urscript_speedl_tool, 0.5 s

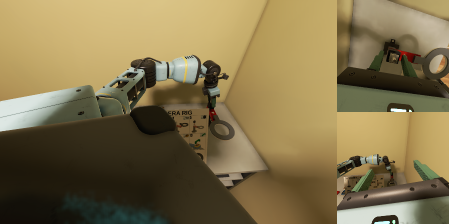R 297 28 32, -2 7 100, 98 -20 3, 110. L 259 417 527, 29 96 2, 9 0 -100, 48. Base. Head 57 43. Camera 1400, 0 69 73, 100 0 0

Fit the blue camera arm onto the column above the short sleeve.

speedl(in_tool([0.000, 0.000, 0.000, 0.00, 0.00, 0.00]), a=5) # right
rq_move(0) # right
speedl(in_tool([-0.161, -0.044, -0.073, 0.00, 0.00, 0.02]), a=5) # left
rq_move(125) # left
set_base([0.000, 0.000, 0.000])
set_head([0.00, 0.00])
